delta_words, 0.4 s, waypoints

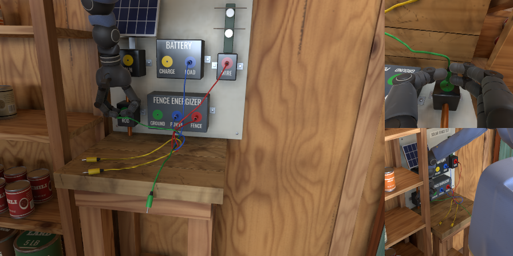R -242 224 870, 4 97 22, -99 1 12, 4, tips 0 -15 160, 15 10 159, -15 13 162. Camera 1093, 1 29 96, 100 -2 0

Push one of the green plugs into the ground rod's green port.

R right 1 away 10 tipaway 0 close 4t500515490i500491495m500484491
